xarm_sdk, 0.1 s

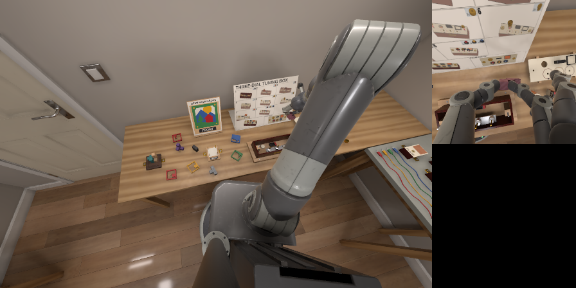R 624 -235 180, 32 -2 -95, 13 -99 6, 13, tips 0 -20 176, 30 100 174, 0 17 178, -30 99 174. Base. Camera 5 162 841, 48 4 -87, 9 -100 0
arm.set_servo_cartesian([624.3, -234.6, 180.3, 176.3, -18.2, 8.6])
arm.set_gripper_position(75)
arm.move_thumb(0.0, -19.8, 175.6)
arm.move_index(30.3, 100.4, 173.8)
arm.move_middle(0.0, 17.0, 178.0)
arm.move_ring(-30.3, 99.3, 174.1)
base.move(0.0, 0.0, 0.0)

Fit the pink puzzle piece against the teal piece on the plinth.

arm.set_servo_cartesian([597.5, -191.6, 187.6, 177.0, -17.8, 24.6])
arm.set_gripper_position(0)
arm.move_thumb(0.0, -12.3, 173.1)
arm.move_index(30.3, 96.1, 175.5)
arm.move_middle(0.0, 6.4, 174.0)
arm.move_ring(-30.3, 95.5, 175.9)
base.move(0.2, 0.0, 0.0)
